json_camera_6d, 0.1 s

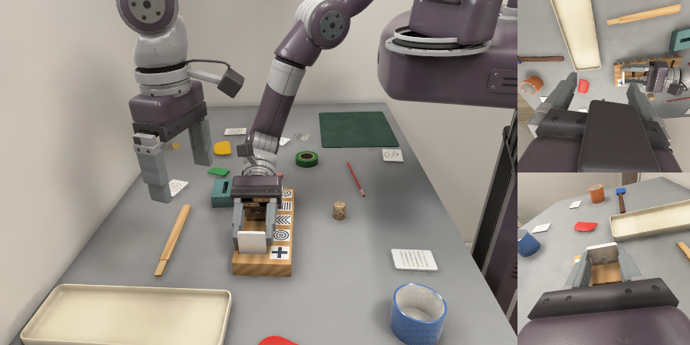R -10 114 667, -8 78 -62, -99 1 13, 49. L -107 1 526, 7 87 49, 41 -48 78, 94. Base. Camera 484, -6 -87 -49
{"right": {"position": [-0.010, 0.114, 0.667], "rotation": [-0.102, -0.625, -0.774, -0.992, 0.005, 0.126], "gripper": 0.049}, "left": {"position": [-0.107, 0.001, 0.526], "rotation": [-0.908, -0.153, 0.391, 0.415, -0.475, 0.776], "gripper": 0.094}, "base": [0.000, 0.000, 0.000]}

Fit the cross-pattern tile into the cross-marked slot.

{"right": {"position": [-0.010, 0.115, 0.667], "rotation": [-0.102, -0.624, -0.775, -0.992, 0.005, 0.126], "gripper": 0.062}, "left": {"position": [-0.107, 0.001, 0.526], "rotation": [-0.908, -0.154, 0.391, 0.415, -0.475, 0.776], "gripper": 0.094}, "base": [0.000, 0.000, 0.000]}
